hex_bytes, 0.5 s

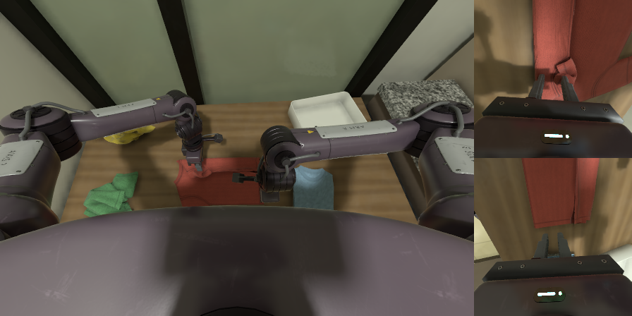R 88 605 191, -1 98 21, -3 -21 98, 18. L -147 692 308, 1 99 -15, 3 -15 -99, 34. Base. Head 0 64. Camera 724, 0 90 43, 100 0 0

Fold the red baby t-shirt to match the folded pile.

800800800800800800D5B7FC7EE87C800800800B0D800800800800800
